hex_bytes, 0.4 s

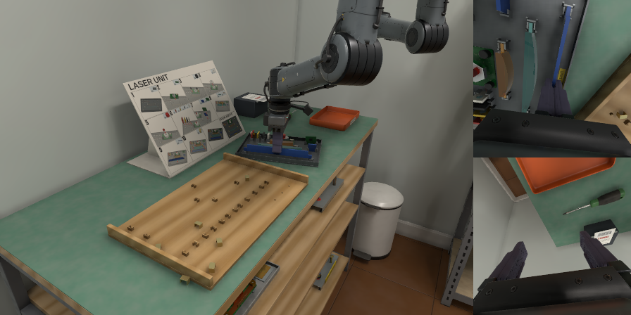R 386 296 1473, -36 88 31, -65 0 -76, 94. L 130 459 1010, 0 100 0, -28 0 -96, 4. Base. Camera 499, 0 44 90, 100 0 0

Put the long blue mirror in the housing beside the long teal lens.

800800800800800800000806805887800800809FFF800800800
